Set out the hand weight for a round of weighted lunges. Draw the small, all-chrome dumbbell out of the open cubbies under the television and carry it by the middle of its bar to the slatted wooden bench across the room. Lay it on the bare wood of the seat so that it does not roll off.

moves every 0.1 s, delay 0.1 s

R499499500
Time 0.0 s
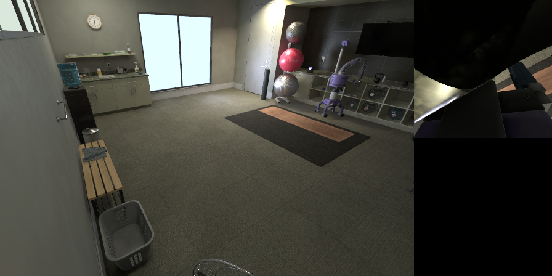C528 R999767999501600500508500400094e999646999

R499499500 B498498502
B494491507
B488482514
B482472522
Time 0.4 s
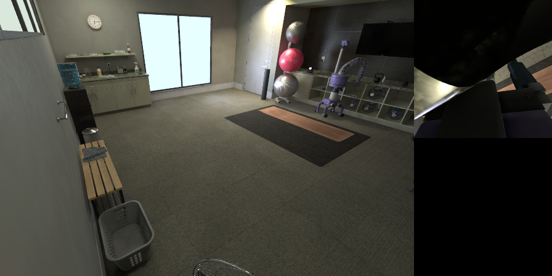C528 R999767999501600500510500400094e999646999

B477464528
B473457534
B469452538
B466448542
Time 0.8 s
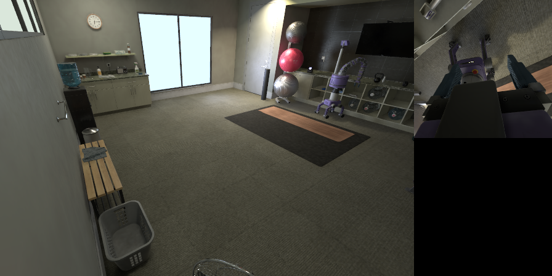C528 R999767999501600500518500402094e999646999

B464445544
B464443545
B464444545
B465445543
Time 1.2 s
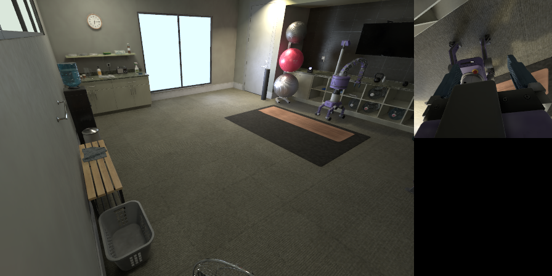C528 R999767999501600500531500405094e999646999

B467448541
B470453537
B474460533
B478467527
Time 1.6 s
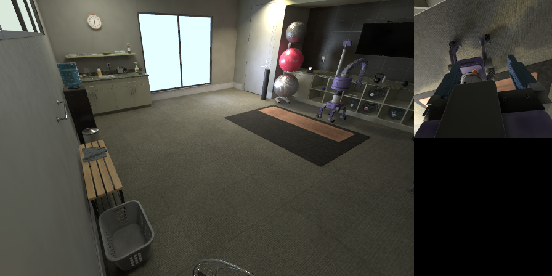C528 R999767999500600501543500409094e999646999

B483475520
B489483513
B495492506
hold
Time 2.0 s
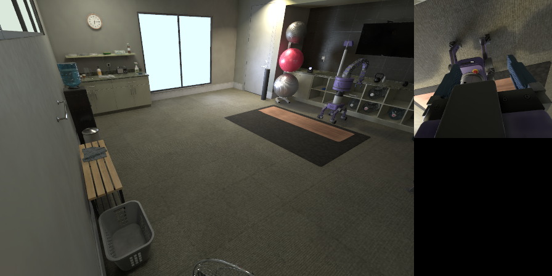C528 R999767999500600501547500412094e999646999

hold
hold
hold
hold
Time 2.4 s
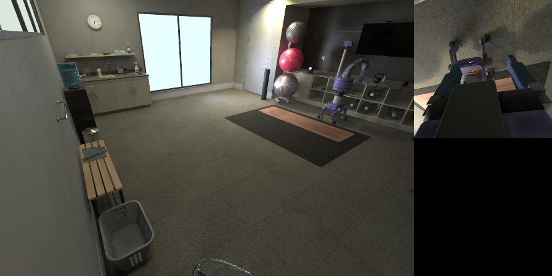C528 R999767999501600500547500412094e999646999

R500500499 B500500500
R499506500e501508499
R499514500e501516501
R499521500e500523502
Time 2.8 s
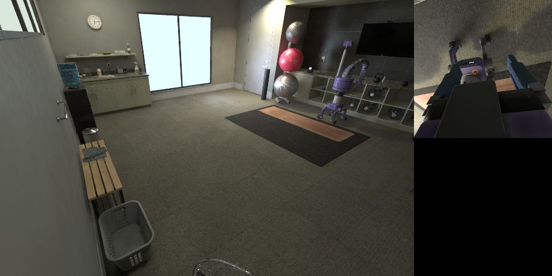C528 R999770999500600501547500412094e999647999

R499523500e500524501
R499521500e500522500
R499515500e499516498
R499507500e499508498
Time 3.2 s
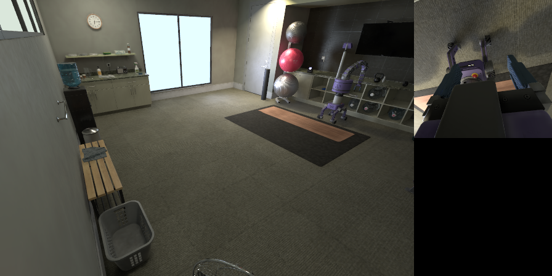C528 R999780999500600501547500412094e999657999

Re500502499
hold
hold
hold
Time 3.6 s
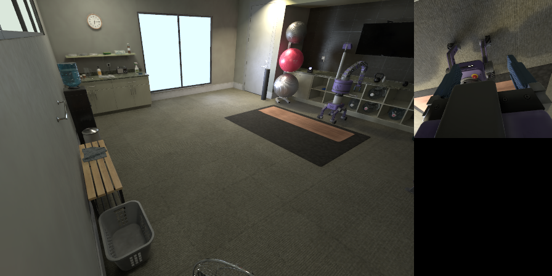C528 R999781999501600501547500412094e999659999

R500500503501502500460
R502502507502504499460
R505506513504507499460
R508509519505511499464
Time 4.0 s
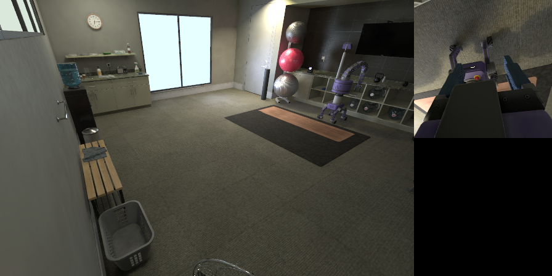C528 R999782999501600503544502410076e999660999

R511511524507514498500
R513512526508516498500
R514513527509517498500
R514513528509517497500
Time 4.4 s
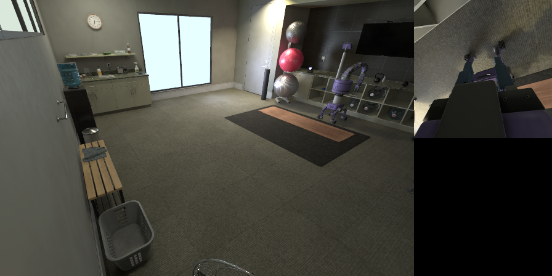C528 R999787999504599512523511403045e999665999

R514513528509516497500
R514512527509516497500
R514512527509517498500
R514513527509517498500
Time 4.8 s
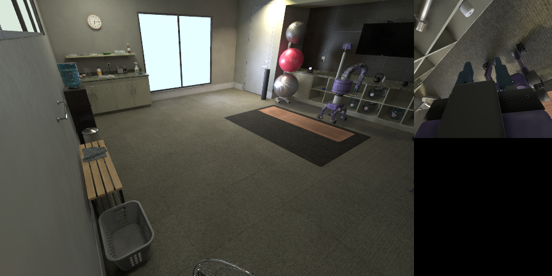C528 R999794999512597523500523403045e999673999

R515513527509517497500
R515512527509516497500
R515512527509516497500
R515512526509517497500
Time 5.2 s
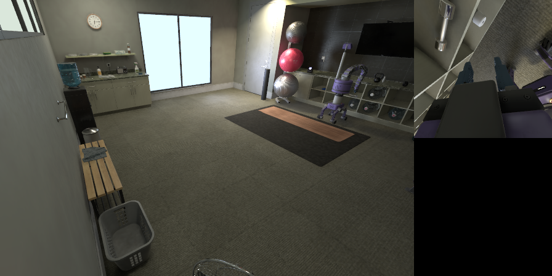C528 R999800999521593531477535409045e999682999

R514512526509517497500
R515512526508517497500
R516512525508517497500
R516511526509517497500
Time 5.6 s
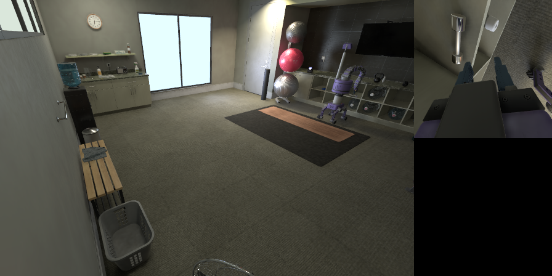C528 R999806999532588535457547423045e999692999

R514511526509516497500
R515511526508516497500
R514510524508515497500
R511508521507513497500
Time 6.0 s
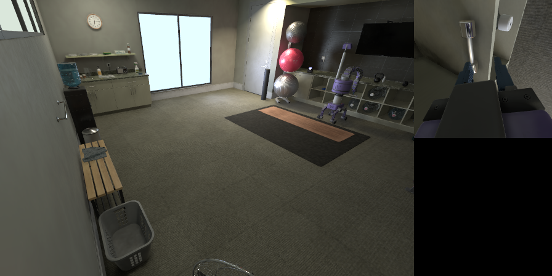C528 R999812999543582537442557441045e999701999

R508505515505510498500
R505502510503506499500
hold
hold
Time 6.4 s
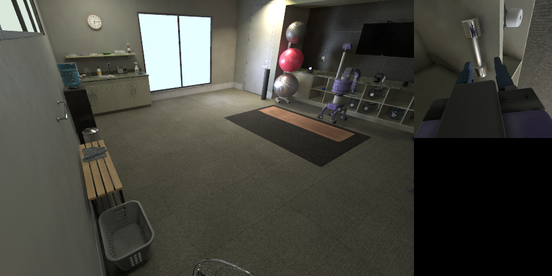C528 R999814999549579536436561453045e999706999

R500499500
R500499500
R501499501500500499486
R504501504
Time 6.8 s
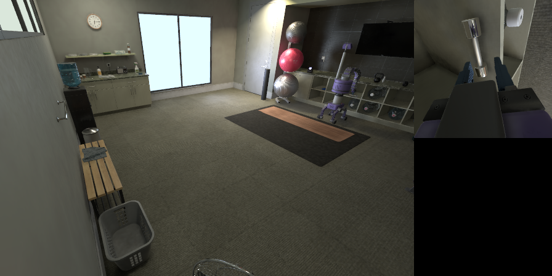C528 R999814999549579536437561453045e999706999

R509506508501501500500
R516514513
R520521517500501500500
R520523518
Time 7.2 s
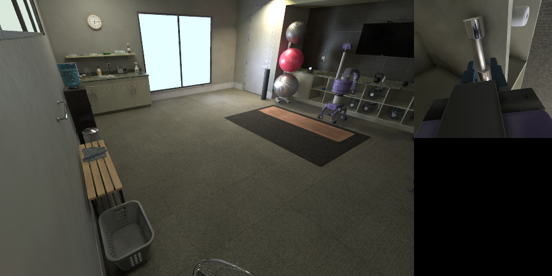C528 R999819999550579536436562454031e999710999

R517520515500501499500
R512517510
R510512508
R506508504
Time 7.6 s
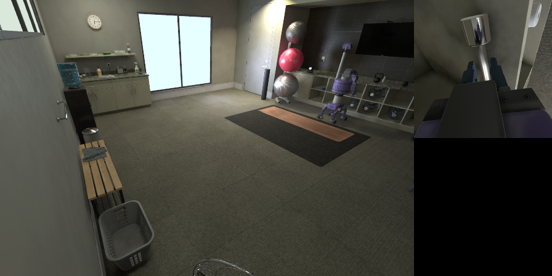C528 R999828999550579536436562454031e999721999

R503505502
R502501501
hold
hold
R502502500501500500495
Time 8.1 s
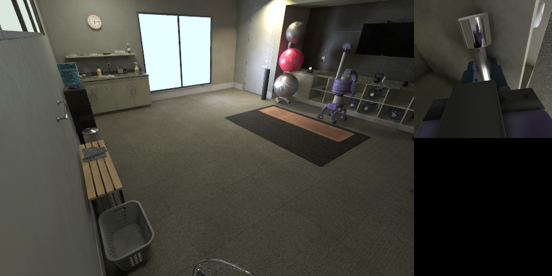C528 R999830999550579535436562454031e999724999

R503505500501499500492
R505506500
R505505501500500499477
R505505501500500499500
